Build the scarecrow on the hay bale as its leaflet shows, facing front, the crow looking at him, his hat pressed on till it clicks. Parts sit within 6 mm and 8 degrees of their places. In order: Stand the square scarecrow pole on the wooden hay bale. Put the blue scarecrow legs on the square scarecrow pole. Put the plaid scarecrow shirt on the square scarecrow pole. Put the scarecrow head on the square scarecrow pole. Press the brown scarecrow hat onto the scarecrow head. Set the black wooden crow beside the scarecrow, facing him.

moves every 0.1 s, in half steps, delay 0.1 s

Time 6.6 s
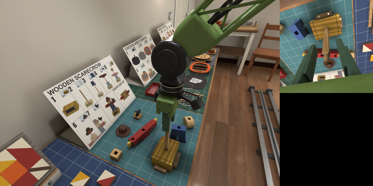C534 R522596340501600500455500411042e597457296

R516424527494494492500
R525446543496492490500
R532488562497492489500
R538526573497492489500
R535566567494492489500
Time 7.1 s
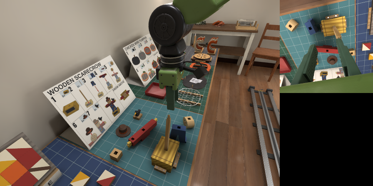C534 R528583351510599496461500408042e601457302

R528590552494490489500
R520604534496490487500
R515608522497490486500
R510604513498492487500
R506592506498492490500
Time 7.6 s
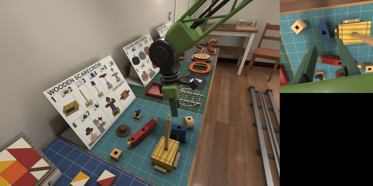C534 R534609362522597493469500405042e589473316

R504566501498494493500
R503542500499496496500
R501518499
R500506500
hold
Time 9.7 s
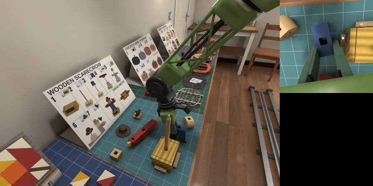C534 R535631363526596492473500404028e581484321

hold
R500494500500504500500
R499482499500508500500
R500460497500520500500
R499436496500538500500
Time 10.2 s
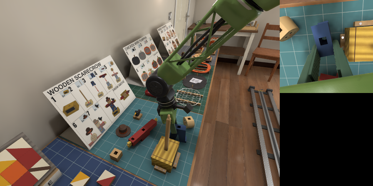C534 R535629362526596492470500405027e581483321

R497416494500556500500
R496404493500566500500
R496398493499570499500
R494396492497570500500
R491398489499570501500
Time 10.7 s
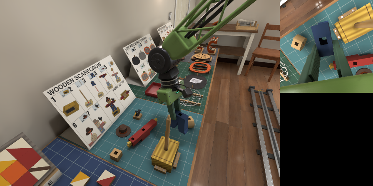C534 R534604361518596479423500436027e595469317

R490398487500570500500
R488398486500570500500
R486400483500570500500
R484408473499566501500
R478428465497560500500
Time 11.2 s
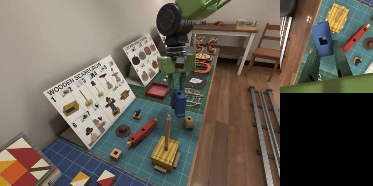C534 R531577357501596473400500496027e608456309

R474452455499554499500
R469476445500550500500
R472494448501542501500
R481508465499530501500
R490512485499518501500
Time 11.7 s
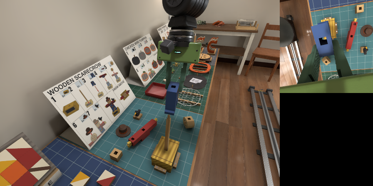C534 R524569344489596475409500541027e611450300

hold
hold
hold
hold
R499510499
R500524500500498497500
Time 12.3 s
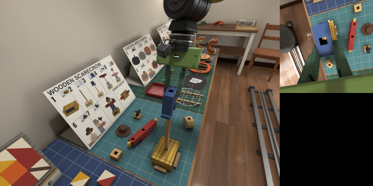C534 R523570343487596475411500545027e611450299

R500536500
R500542500
R500546500
R500550500
R500554500
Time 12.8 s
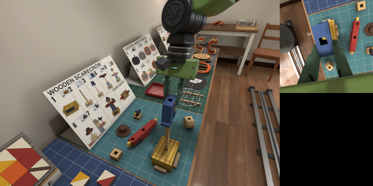C534 R523581343489596475410501545027e606454303

R500558500
R500572500
R500584500
R500586500
R500586500
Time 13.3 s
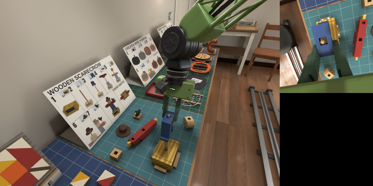C534 R523597343489596475410501545027e600460307

R500580500
R500570500
R500548500
R500528500
hold
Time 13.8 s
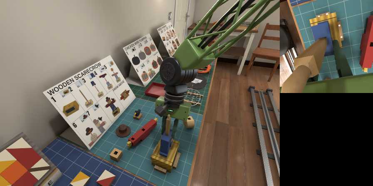C534 R523617343489596475411501545027e592469313

R500504500
hold
hold
R500500500500500500529
hold
hold
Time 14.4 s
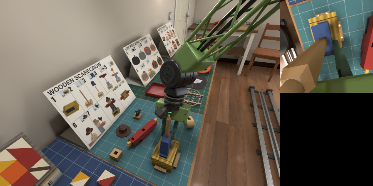C534 R523618343489596475410501545028e591470314

hold
hold
hold
R501498501
R503488503
R503474508501502499500
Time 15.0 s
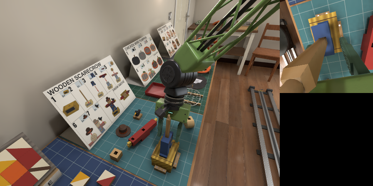C534 R523618343489596475410501545056e591470314

R502450518506506497500
R499434530510510496500
R487442540510512496500
R468470547510512496500
R447512552511514494500
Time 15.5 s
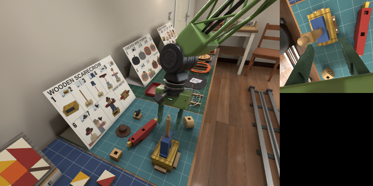C534 R522605350490598482414500551056e595465311

R437540551513516493500
R433566549513516490500
R436574546513516490500
R445576539514516491500
R455574532513514493500
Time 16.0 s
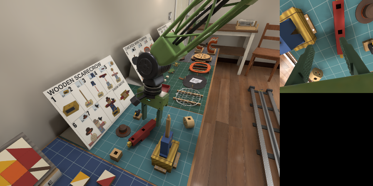C534 R505618363496600494422501563056e579483317

R473558519508510494500
R487538510506506497500
R497516503
hold
R500502500
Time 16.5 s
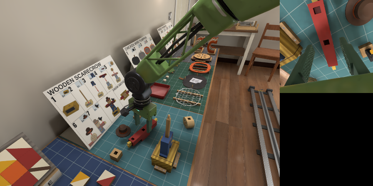C534 R500629367500600500427500568056e573490319

hold
R500502500
R500508500
R500518500
R500530500
R500538500
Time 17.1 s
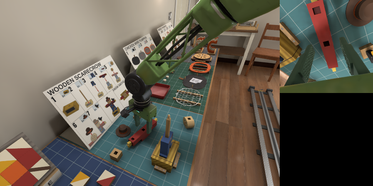C534 R500631367500600500427500568056e572491319

R500534500
R500522500
R500510500
hold
hold
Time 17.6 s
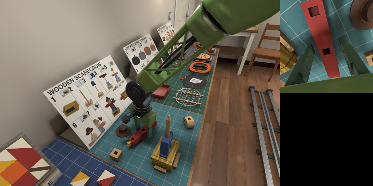C534 R500638367500600500427500568056e570495321

hold
R500500500500500500460
R500500500500500500460
R500500500500500500460
R500500500500500500460
R500500500500500500472
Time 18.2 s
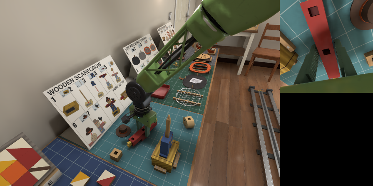C534 R500638367500600500427500568028e570495321

hold
R500496500500498500500
R500486500500494500500
R500474500500480500500
R500462500500460500500
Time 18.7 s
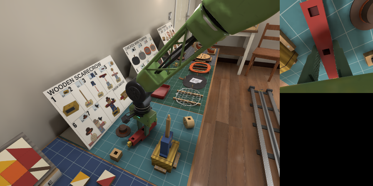C534 R500636367500600500424500565027e571493320

R501454499500446500500
R501446499500436500500
R501444499500432500500
R503444497500430500500
R504444496500430500500
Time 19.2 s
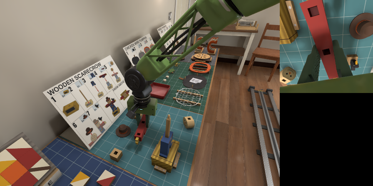C534 R500623367500600500401500516027e576486317

R504444496501430499500
R504446496501430499500
R507444493499430499500
R506446491499430499500
R507446490500430500500
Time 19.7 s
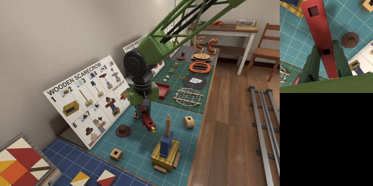C534 R502610365500600500409500458027e580479313

R508446489500430500500
R513446487500430500500
R511448486500430500500
R512448481500430500500
R515450479500430500500
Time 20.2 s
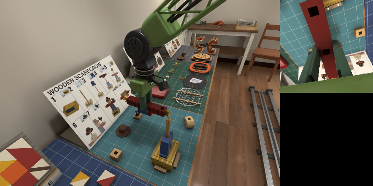C534 R505594362500600500460500409027e588469307

R519454477500430500500
R522456474500430500500
R524460470499430499500
R525464466499430499500
R528470463500430500500
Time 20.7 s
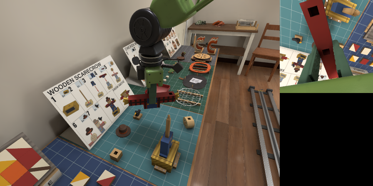C534 R510583356500600500517500402027e594462302

R532476461500430500500
R533482460500430500500
R532488461500434500500
R530494463500440500500
R525498468499450499500
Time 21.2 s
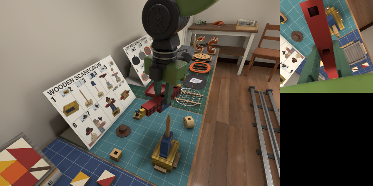C534 R519577344499600500577501436027e603452293

R515500479499466499500
R508498489500482500500
hold
R501500499500498500500
hold
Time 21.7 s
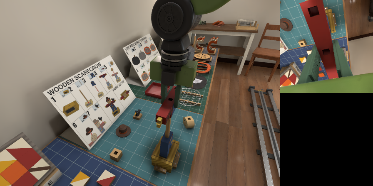C534 R522577340500600500589500455027e605450291

R500500500
R499504501
R499516501501500499500
R500526503
R500530500
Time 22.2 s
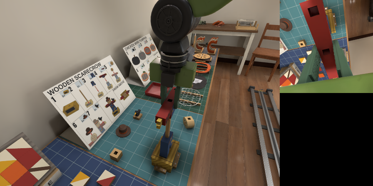C534 R522579340500600500589500455027e604451292

R500534500
R500538500
R500550500
R500566500
R500578500
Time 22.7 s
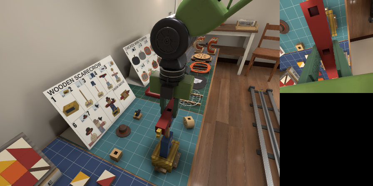C534 R522591340501600500589500455027e598456295

R500576500
R500560500
R500540500
R500520500
hold
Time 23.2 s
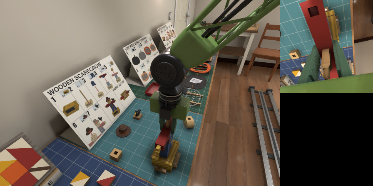C534 R522606340501600500589500455027e592462299

hold
R501502499500500500533
hold
R500502500
hold
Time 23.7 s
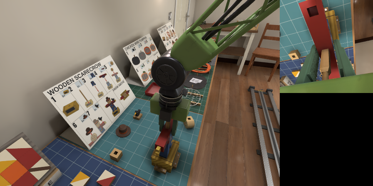C534 R522607340500600501589500455045e592462299

hold
hold
R500498500
R500488500
R500476500500506500500
